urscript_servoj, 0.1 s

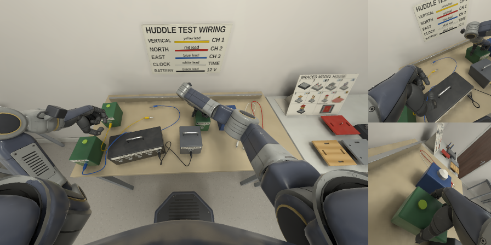R joints -4 65 -69 36 30 -104 125, 595 -124 94, 0 0 -100, 2 -100 0, 93, tips 15 -12 123, 23 97 126, 7 95 125, -10 40 65, -21 39 59. L joints 71 39 -30 124 65 -113 15, 373 299 307, 0 -35 -94, -100 0 0, 9, tips 18 -30 106, 18 -64 108, 6 -43 74, -10 -40 66, -22 -39 60. Torso joints 669. Base. Camera 107 1 700, 58 -1 -81, -2 -100 0
servoj([-0.0751, 1.1421, -1.2104, 0.6230, 0.5193, -1.8073, 2.1864]) # right
rq_move(8) # right
set_thumb([0.015, -0.012, 0.123]) # right
set_index([0.023, 0.097, 0.126]) # right
set_middle([0.007, 0.095, 0.125]) # right
set_ring([-0.010, 0.040, 0.065]) # right
set_little([-0.021, 0.039, 0.059]) # right
servoj([1.2344, 0.6779, -0.5211, 2.1581, 1.1343, -1.9805, 0.2691]) # left
rq_move(231) # left
set_thumb([0.018, -0.030, 0.106]) # left
set_index([0.018, -0.064, 0.108]) # left
set_middle([0.006, -0.043, 0.074]) # left
set_ring([-0.010, -0.040, 0.066]) # left
set_little([-0.022, -0.039, 0.060]) # left
set_torso([0.669])
set_base([0.000, 0.000, 0.0000])

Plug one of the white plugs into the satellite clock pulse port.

servoj([-0.0614, 1.1494, -1.2066, 0.6551, 0.5168, -1.8342, 2.1862]) # right
rq_move(60) # right
set_thumb([0.016, 0.026, 0.127]) # right
set_index([0.022, 0.080, 0.127]) # right
set_middle([0.006, 0.076, 0.124]) # right
set_ring([-0.010, 0.040, 0.063]) # right
set_little([-0.021, 0.039, 0.057]) # right
servoj([1.2362, 0.6773, -0.5194, 2.1617, 1.1370, -1.9826, 0.2700]) # left
set_index([0.017, -0.064, 0.108]) # left
set_middle([0.006, -0.044, 0.073]) # left
set_little([-0.021, -0.039, 0.059]) # left
